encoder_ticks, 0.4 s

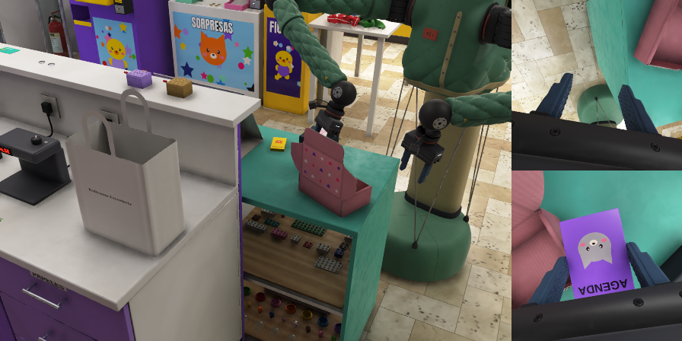R joints 102 30 -122 110 64 -70 116, 779 -104 117, 39 -18 -90, -47 -88 -2, 74. L joints 90 52 -97 98 97 -77 36, 811 279 186, -3 -17 -98, -14 -97 18, 60. Torso joints 691. Base. Camera 2070 835 996, -61 -59 -53, -69 72 0
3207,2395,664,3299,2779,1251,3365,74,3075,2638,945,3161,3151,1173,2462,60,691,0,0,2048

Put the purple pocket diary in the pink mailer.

3201,2306,685,3241,2787,1286,3251,64,3076,2637,946,3161,3151,1172,2463,60,691,0,0,2048
